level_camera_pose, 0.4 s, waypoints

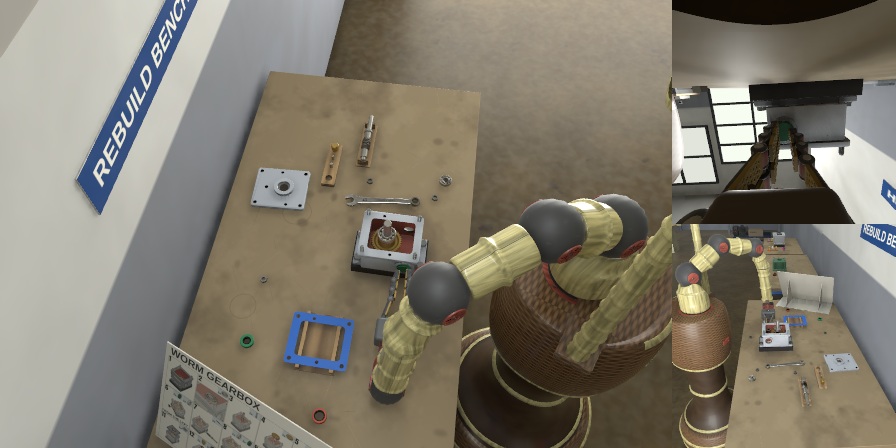R 116 1384 702, 18 0 98, -98 -1 18, 14. Base. Camera 1465, -3 85 53, 100 4 0
R529846425518500598402499518014 B500500500

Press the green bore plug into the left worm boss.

R529846426518500598402499518000
